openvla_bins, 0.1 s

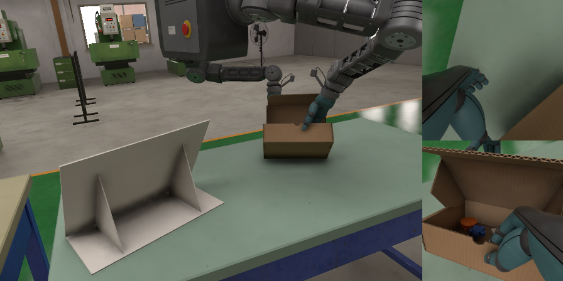R 337 -43 1122, -53 84 -13, 15 24 96, 0, tips 16 41 124, 21 53 125, 4 52 124, -12 51 121. L 288 -75 1333, -16 81 -56, -28 -58 -76, 96, tips 15 25 116, 21 -119 116, 4 -119 118, -13 -120 114. Base. Camera 521, -7 -94 -35

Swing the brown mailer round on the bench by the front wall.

128 128 128 128 128 128 0 128 128 128 128 128 128 128 128 128 128 128 128 128 128 128 128 128 128 255 128 128 128 128 128 128 128 128 128 128 128 128 128 128 128
